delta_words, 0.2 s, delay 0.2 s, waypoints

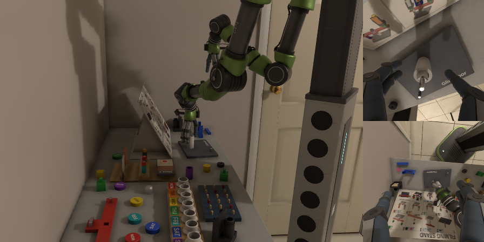R 156 209 1594, 0 100 0, 25 0 -97, 126, tips 0 -75 146, 12 74 147, -12 74 147. L 55 509 1466, 0 100 -3, 47 2 88, 87, tips 0 53 145, 12 -51 147, -12 -51 147. Base. Camera 578, 1 28 96, 100 -2 0

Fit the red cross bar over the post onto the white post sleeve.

R right 1 away 1i500500500m500500500 L left 1 up 30 near 3 tipleft 1 open 1t500500500i500499500m500499500 B500500500
